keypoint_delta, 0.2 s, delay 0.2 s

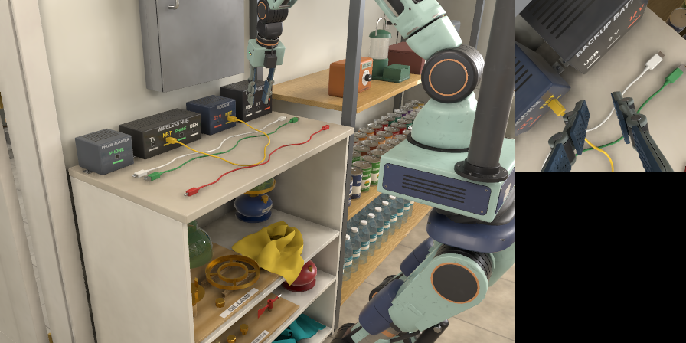R 4 361 1463, -14 94 32, 92 1 38, 35. Base. Camera 1315, 0 39 92, 100 0 0

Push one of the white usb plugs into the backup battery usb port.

R522503540543500536550500476 B500500500
